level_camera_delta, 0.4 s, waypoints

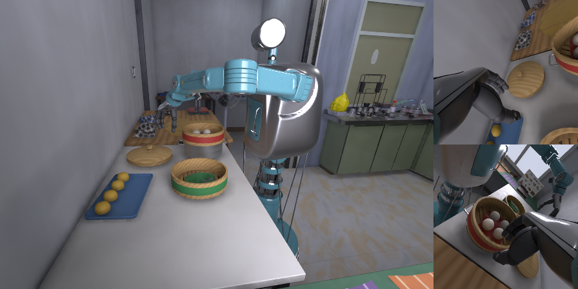R -112 276 1291, 0 100 0, 18 0 -98, 40, tips 15 19 124, 21 74 125, 4 74 125. L -211 270 899, -3 100 3, 82 4 -58, 57, tips 15 -11 124, 21 -83 125, 4 -84 125. Base. Camera 1274, 1 36 93, 100 -3 0

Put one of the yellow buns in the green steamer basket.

R496496503500501500501t500500500i500500500m500500500 L392501404500446503501t500500500i500500500m500501500
